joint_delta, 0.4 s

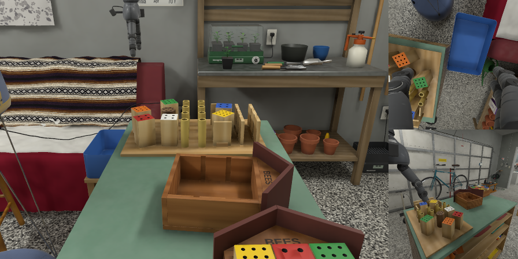R joints 124 -8 -104 90 -71 34 100, 623 306 1131, 0 0 -100, 0 100 0, 152, tips 0 -92 177, 15 90 178, -15 90 178. Torso joints 663. Base. Camera 714 -1048 1319, 11 92 -38, 99 -12 0

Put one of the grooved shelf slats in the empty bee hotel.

R499500498498500501497500 B509498495
